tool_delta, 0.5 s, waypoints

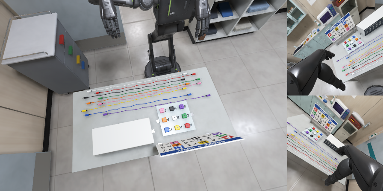R -172 508 597, 0 100 0, 23 0 -97, 96, tips 15 -12 123, 21 106 124, 4 106 125, -13 107 122, -28 104 102. L 261 554 624, 0 100 0, -23 0 97, 96, tips 15 12 123, 21 -106 124, 4 -106 125, -13 -107 122, -28 -104 102. Base. Camera 1003, -4 93 36, 100 5 0

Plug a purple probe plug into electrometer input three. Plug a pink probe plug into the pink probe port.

R496501502500500500500 L504499500500500500500 B528413495
